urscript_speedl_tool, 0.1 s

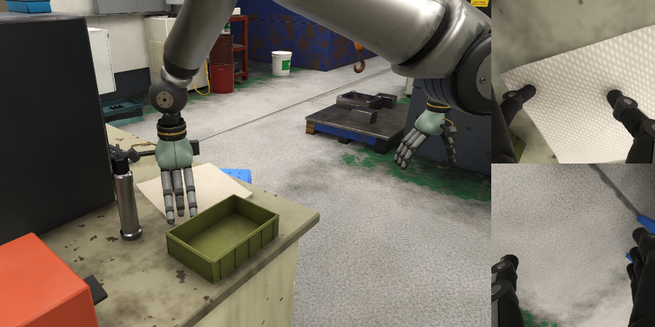R 506 438 936, 0 100 0, -100 0 -7, 126, tips 0 -75 145, 23 74 147, 0 74 147, -23 74 147. L -151 427 714, 0 100 -1, -26 1 97, 83, tips 0 50 145, 23 -96 134, 0 -51 147, -23 -102 129. Camera 1145, 0 43 90, 100 0 0

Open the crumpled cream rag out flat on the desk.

speedl(in_tool([0.000, 0.000, 0.000, 0.00, 0.00, 0.00]), a=5) # right
rq_move(0) # right
set_thumb([0.000, 0.000, 0.000]) # right
set_index([0.000, 0.000, 0.000]) # right
set_middle([0.000, 0.000, 0.000]) # right
set_ring([0.000, 0.000, 0.000]) # right
speedl(in_tool([0.009, 0.007, 0.001, 0.03, 0.01, -0.38]), a=5) # left
rq_move(94) # left
set_thumb([0.000, 0.000, 0.000]) # left
set_index([0.000, 0.000, 0.000]) # left
set_middle([0.000, 0.013, 0.000]) # left
set_ring([0.000, 0.000, 0.000]) # left
